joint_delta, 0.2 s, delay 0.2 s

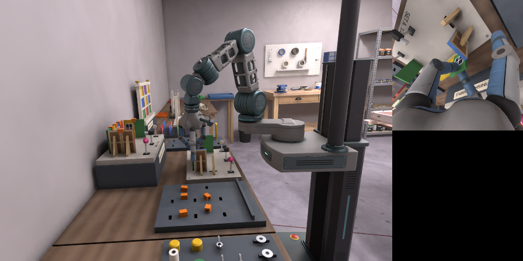R joints 13 -53 8 123 18 54 21, 486 89 110, 4 -21 -98, 100 8 3, 1, tips 0 -9 156, 98 0 156, 0 11 156, -98 0 155. Torso joints 576. Base. Camera 421 988 402, 5 -97 -24, -100 -4 -5

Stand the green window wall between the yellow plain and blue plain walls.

R500503515506492480509499t500524483i500500500m500463469r500500500 B500500500
